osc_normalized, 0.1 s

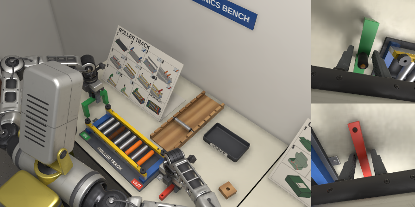R 336 -258 16, 0 0 -100, -17 -99 0, 34. L 482 269 85, 0 0 -100, -18 -98 0, 42. Base. Camera -204 -545 1208, 55 37 -75, 57 -82 0

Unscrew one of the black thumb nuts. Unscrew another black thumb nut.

[0.000, 0.000, 0.037, 0.000, 0.000, 0.000, 0.38, 0.000, 0.000, 0.037, 0.000, 0.000, 0.000, 0.23, 0.000, 0.000, 0.000]
